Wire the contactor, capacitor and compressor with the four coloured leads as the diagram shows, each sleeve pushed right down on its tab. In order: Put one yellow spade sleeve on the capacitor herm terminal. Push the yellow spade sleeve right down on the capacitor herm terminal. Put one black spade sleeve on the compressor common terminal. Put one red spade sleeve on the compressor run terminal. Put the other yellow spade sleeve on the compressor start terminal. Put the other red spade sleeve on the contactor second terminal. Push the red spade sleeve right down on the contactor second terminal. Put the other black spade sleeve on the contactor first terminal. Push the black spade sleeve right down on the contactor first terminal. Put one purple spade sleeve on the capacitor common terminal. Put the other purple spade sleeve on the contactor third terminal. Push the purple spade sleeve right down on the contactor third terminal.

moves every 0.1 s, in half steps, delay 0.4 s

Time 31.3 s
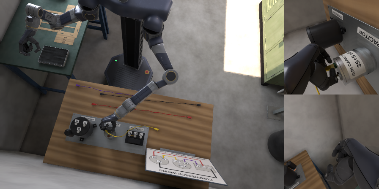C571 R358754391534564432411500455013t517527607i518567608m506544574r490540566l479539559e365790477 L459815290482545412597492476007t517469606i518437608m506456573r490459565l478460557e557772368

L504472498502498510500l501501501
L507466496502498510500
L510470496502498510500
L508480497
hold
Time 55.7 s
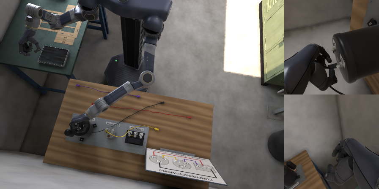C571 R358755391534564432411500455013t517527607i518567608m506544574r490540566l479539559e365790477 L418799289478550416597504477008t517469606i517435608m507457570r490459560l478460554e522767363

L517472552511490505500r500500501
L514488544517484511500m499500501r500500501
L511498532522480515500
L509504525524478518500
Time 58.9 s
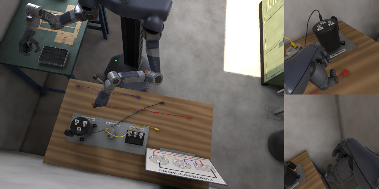C571 R358755391534564432411500455013t517527607i518567608m506544574r490540566l479539559e365790477 L440819341458591505524505597009t517471607i518435608m506457574r490460566l479461559e537808384

L480548506e490512513
L487530505
L497514503
hold
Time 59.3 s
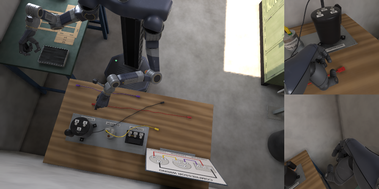C571 R358755391534564432411500455013t517527607i518567608m506544574r490540566l479539559e365790477 L436830342454588509517499598009t517471607i518435608m506457574r490460566l479461559e535812388

hold
hold
hold
hold
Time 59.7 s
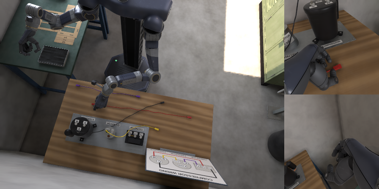C571 R358755391534564432411500455013t517527607i518567608m506544574r490540566l479539559e365790477 L434835342454588509518500598009t517471607i518435608m506457574r490460566l479461559e535813389

L501498499
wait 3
L496506502499498501500t500502500i500498500
L489514503499496501500
L490524504500494500500
L494530503500492500500
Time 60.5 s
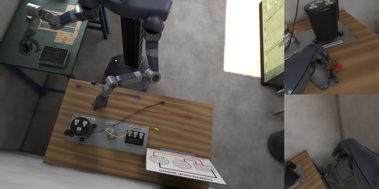C571 R358755391534564432411500455013t517527607i518567608m506544574r490540566l479539559e365790477 L434835342454588509518500598009t517471607i518435608m506457574r490460566l479461559e534813389

L497526503
L501516501
L503506500
hold
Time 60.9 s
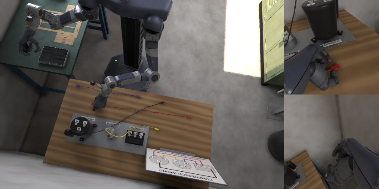C571 R358755391534564432411500455013t517527607i518567608m506544574r490540566l479539559e365790477 L432839342453588507514500599012t517472607i518433608m506457574r490460566l479461559e532815391

Li499500500
hold
Lt499496500i500504500
Lt500495500i501505500
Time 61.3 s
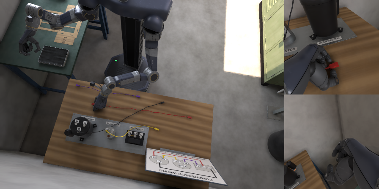C571 R358755391534564432411500455013t517527607i518567608m506544574r490540566l479539559e365790477 L432841342453588506513500599012t518473606i517433608m506457574r490460566l479461559e532815392

hold
Li501505500
Li500505500
Lt499498500i500505500
Lt499497500i500505500
Lt499497500i500505500
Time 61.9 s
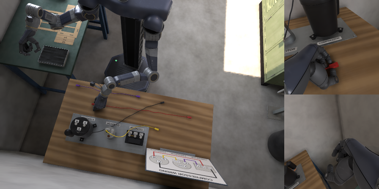C571 R358755391534564432411500455013t517527607i518567608m506544574r490540566l479539559e365790477 L432842342453588506513500599006t518469606i518438608m506457574r490460566l479461559e532815392

Lt499500499i500501499
Lt500498498i501503498m500500498r500500498l500500498
Lt500497498i501503497m501500497r500500497l501500497
L503504503t500496498i500504498
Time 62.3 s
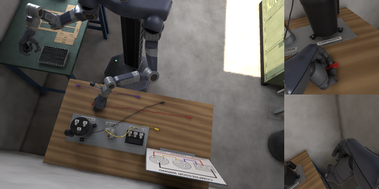C571 R358755391534564432411500455013t517527607i518567608m506544574r490540566l479539559e365790477 L432841342453588506513500599001t518467607i518443608m506457574r490460566l479461559e532815392

Lt500496499i500505498m500500497r500500497l501499497
Lm500500497r500500497
hold
L503502503t500494498i501507497m500500497r500500497l500500498
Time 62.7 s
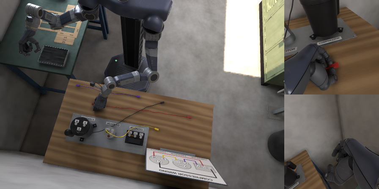C571 R358755391534564432411500455013t517527607i518567608m506544574r490540566l479539559e365790477 L432842342453588506513500599001t518466605i519443607m507457572r490460564l479461557e532815392

L503490503t501487494i503513493m500500497r500499498l500499498
L503476503t502480488i504519487m500500497r500499498
L503460500m500500497r500499498l500499498e500486480
L503450500497502500500t502483491i504516490m500500497r500499497e499480475
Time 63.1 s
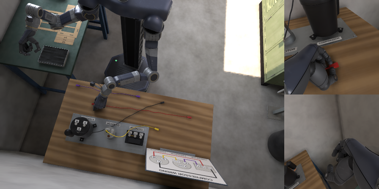C571 R358755391534564432411500455013t517527607i518567608m506544574r490540566l479539559e365790477 L432842342453588506513501599001t518466606i518443608m507457568r490460560l479460554e532815392

L499450501491508495500t501488494i502512493l500499498
L494454503483516486500t501489495i502511494m500499498
L489456503478520482500r499499499
L484454502477520484500m500498499
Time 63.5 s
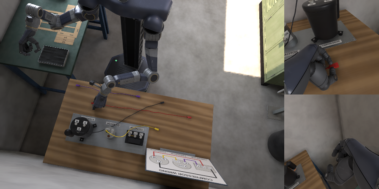C571 R358755391534564432411500455013t517527607i518567608m506544574r490540566l479539559e365790477 L432834342453588505513501599001t518466606i519443608m507457564r490459558l478459552e532813388

L482452502477522484500
L479450502477522484500
L473448502477522484500e475452462
L472448501476520482500
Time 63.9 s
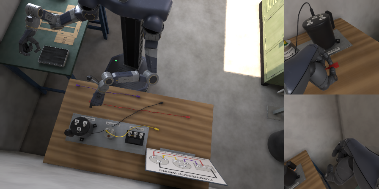C571 R358755391534564432411500455013t517527607i518567608m506544574r490540566l479539559e365790477 L429824342464593497527513595001t518466607i518443609m507455562r490458556l478458551e529807382

L472448501476520482500
L469450501477522484500
L470452499477522484500
L472452498477520484500
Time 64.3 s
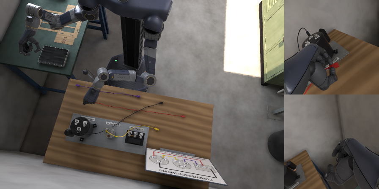C571 R358755391534564432410500455013t517527607i518567608m506544574r490540566l479539559e365790477 L424813342475596485545525586001t518466607i518443609m507455562r490458556l478458551e524797374

L473456496477520484500e474450481
L476460496477522484500
L479464493477522484500
L480470495477522484500
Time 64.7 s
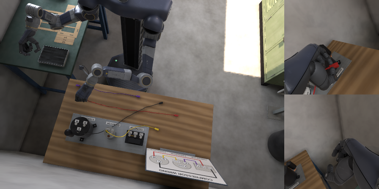C571 R358755391534564432410500455013t517527607i518567608m506544574r490540566l479539559e365790477 L417803341484594471562532572001t518466607i518443609m507455562r490458556l478458551e517787369

L486474492476520482500
L491480492476520482500
L495486487477522484500
L501490479477522486500
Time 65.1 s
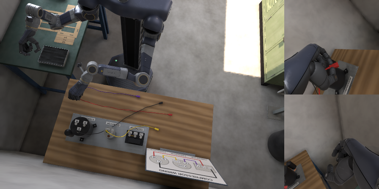C571 R358755391534564432410500455013t517527607i518567608m506544574r490540566l479539559e365790477 L412795339491590456577534554001t518466607i518443609m507455562r490458556l478458551e513778367

L506492464477522486500
L507492455477524484500
L507494446477524484500e522474491
L510492440477522486500t502487493i503513491m500500501r500499500e522472491
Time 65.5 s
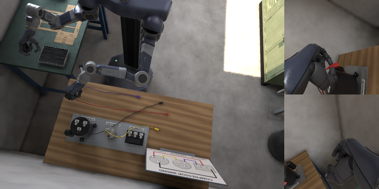C571 R358755391534564432411500455013t517527607i518567608m506544574r490540566l479539559e365790477 L410791335493581442588532534001t518466607i518443609m507455562r490458556l478458551e514773365

L513494437477522486500t502485491i504515489
L511496436478524485500t502483490i504517488
L513496437477524484500t501480488i504519487
L511496442476524485500t502478486i505520485
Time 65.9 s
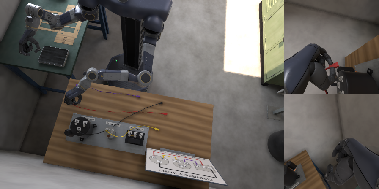C571 R358755391534564432411500455013t517527607i518567608m506544574r490540566l479539559e365790477 L411790323491570429596525513001t518466607i518443609m507454562r490458556l478458551e518768363

L510498452477524486500t502477485i505521484
L509500459478522485500t501481489i504518487m500500499
L506508467481518488500t500485492i503515491m500500498r500499498l500499499
L502518477486514492500t500489494i502511493
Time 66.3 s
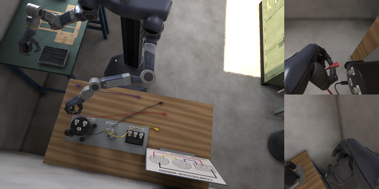C571 R358755391534564432410500455013t517527607i518567608m506544574r490540566l479539559e365790477 L412789308485558420599513492001t519466607i519443608m507454563r490457556l478458551e522763362

L501530487491508495500m500500499r500500499
L501536496m500500501l500501501e490514502
L501524501e493510502
L503506503e499504501
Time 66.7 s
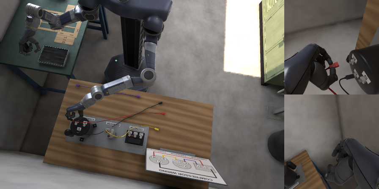C571 R358755391534564432410500455013t517527607i518567608m506544574r490540566l479539559e365790477 L413790300479548415597502477001t518466607i518443609m507454561r490456555l478457550e522759362

Le497502500
hold
hold
hold
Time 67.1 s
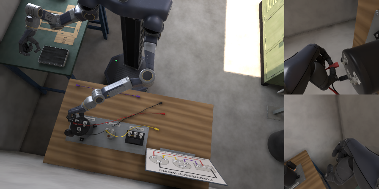C571 R358755391534564432411500455013t517527607i518567608m506544574r490540566l479539559e365790477 L412796299478547415597501476001t518466607i518443609m507454562r490457555l477458551e521761362

hold
L504500504
hold
hold
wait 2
